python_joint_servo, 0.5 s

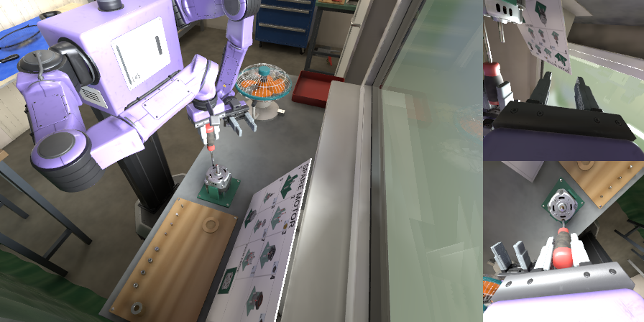R joints 85 37 95 121 -55 -114 -28, 383 -68 226, 0 0 -100, -50 -86 0, 30. L joints 112 -6 8 128 -70 122 -54, 444 68 174, 80 -60 -6, 60 80 -1, 46. Torso joints 826. Base. Camera 721 -513 755, -29 58 -76, 89 46 1
right.servo_j([1.489, 0.648, 1.651, 2.117, -0.953, -1.994, -0.489])
right.gripper.move(0.030)
left.servo_j([1.958, -0.112, 0.139, 2.242, -1.220, 2.137, -0.939])
left.gripper.move(0.046)
torso.move(0.826)
base.move(0.000, 0.000, 0.000)

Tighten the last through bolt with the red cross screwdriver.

right.servo_j([1.693, 0.636, 1.447, 2.102, -0.957, -1.781, 0.714])
right.gripper.move(0.000)
left.servo_j([1.947, -0.113, 0.136, 2.233, -1.223, 2.139, -0.940])
torso.move(0.829)
